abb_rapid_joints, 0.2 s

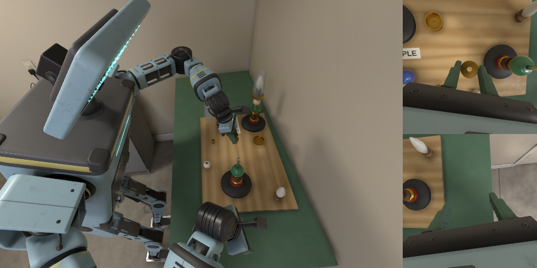R joints 85 56 -63 121 -119 85 50, 502 -251 953, 40 8 -91, 16 -99 -1, 76. L joints 115 40 -99 108 -109 70 57, 537 149 941, 34 -9 -94, -28 -96 0, 35. Torso joints 440. Base. Camera 419 -413 1598, -3 68 -74, 100 -4 -8
T_ROB_R: MoveAbsJ [85.0,56.5,-62.6,121.1,-119.1,84.7,49.8], vmax, fine, tool0;
T_ROB_R: g_MoveTo 76.1;
T_ROB_L: MoveAbsJ [114.8,39.5,-99.4,108.5,-108.7,70.0,57.1], vmax, fine, tool0;
T_ROB_L: g_MoveTo 34.9;
Set_torso [440.3];
Set_base [0.0,0.0,0.0];

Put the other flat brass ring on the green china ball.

T_ROB_R: MoveAbsJ [85.1,56.5,-62.6,121.2,-119.0,84.8,49.9], vmax, fine, tool0;
T_ROB_L: MoveAbsJ [117.2,34.3,-97.9,108.6,-105.7,71.7,57.6], vmax, fine, tool0;
T_ROB_L: g_MoveTo 30.0;
